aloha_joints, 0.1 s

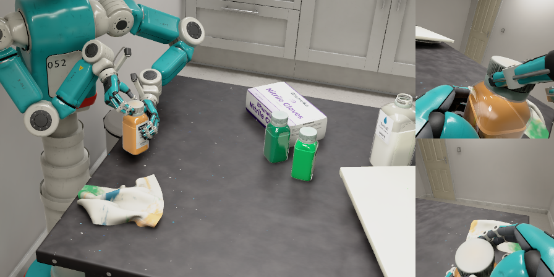R joints 35 -11 -72 124 -39 -115 115, 286 97 145, 57 57 -59, 70 -71 -1, 32, tips 8 11 82, 17 53 83, 4 52 83, -6 28 37, -14 28 34. L joints -4 71 -36 140 139 30 -13, 291 98 88, 36 -88 -31, -92 -38 -1, 44, tips 9 -4 82, 14 -58 83, 3 -58 83, -8 -59 80, -19 -59 72. Torso joints 296. Camera 1472 -399 888, -72 43 -54, 49 87 3
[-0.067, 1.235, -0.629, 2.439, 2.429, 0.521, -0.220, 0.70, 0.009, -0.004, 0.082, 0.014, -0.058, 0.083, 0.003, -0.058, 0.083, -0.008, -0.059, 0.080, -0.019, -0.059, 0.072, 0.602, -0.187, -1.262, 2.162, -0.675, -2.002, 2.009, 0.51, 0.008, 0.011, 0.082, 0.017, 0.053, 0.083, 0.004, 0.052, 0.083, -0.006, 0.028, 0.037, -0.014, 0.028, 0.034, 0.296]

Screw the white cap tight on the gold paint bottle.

[-0.037, 1.205, -0.654, 2.444, 2.470, 0.585, -0.265, 0.45, 0.017, -0.046, 0.066, 0.013, -0.036, 0.079, 0.003, -0.046, 0.081, -0.007, -0.051, 0.080, -0.019, -0.053, 0.073, 0.611, -0.200, -1.252, 2.125, -0.692, -2.001, 2.021, 0.27, 0.018, 0.049, 0.062, 0.013, 0.030, 0.075, 0.004, 0.034, 0.076, -0.006, 0.028, 0.037, -0.014, 0.028, 0.034, 0.296]
